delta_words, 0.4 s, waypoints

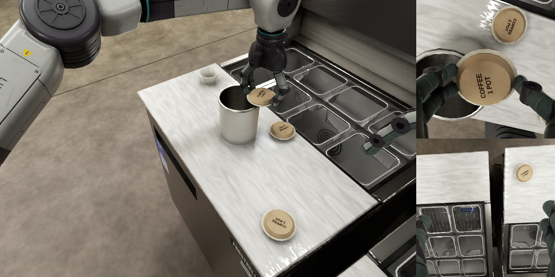R 218 234 142, 0 100 0, -51 0 86, 126, tips 0 -75 146, 12 74 147, -12 74 147. L 115 436 550, -2 100 1, 69 2 -72, 61, tips 0 40 145, 12 -38 146, -12 -38 146. Camera 599, -4 73 68, 100 5 0

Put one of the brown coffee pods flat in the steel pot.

R right 0 tipaway 0 L left 10 up 4 away 4 tipaway 0 close 15t500488498i500509499m500508499
